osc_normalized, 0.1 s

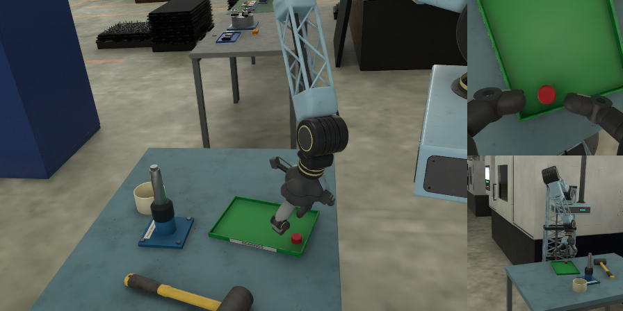R 444 -52 916, 29 -10 -95, -34 -94 0, 40, tips 0 -33 158, 30 125 157, 0 30 160, -30 125 157. Camera 171 773 1591, 40 -78 -48, -91 -41 -9

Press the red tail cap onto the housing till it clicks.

[-0.007, 0.001, -0.002, 0.000, 0.000, 0.000, 0.48, 0.000, 0.000, 0.000, 0.000, 0.000, 0.000, 0.000, 0.000, 0.000, 0.000, 0.000, 0.000]
